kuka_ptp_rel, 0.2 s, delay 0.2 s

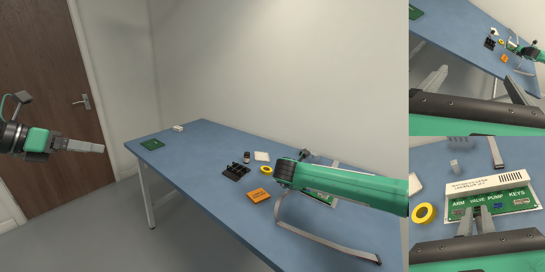R joints 96 18 -108 81 -135 77 99, 797 -111 56, 72 -32 -61, -40 -92 0, 16. L joints -7 64 65 130 -80 90 24, 391 464 295, 78 -35 -51, -23 -93 30, 110. Torso joints 543. Base. Camera 140 36 508, 85 34 -41, 37 -93 0

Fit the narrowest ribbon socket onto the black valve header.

R: PTP_REL {A1 -0.48, A2 -0.16, A3 -0.06, A4 -1.25, A5 -0.20, A6 -0.87, A7 -0.49}
R: GRIP(0.0)
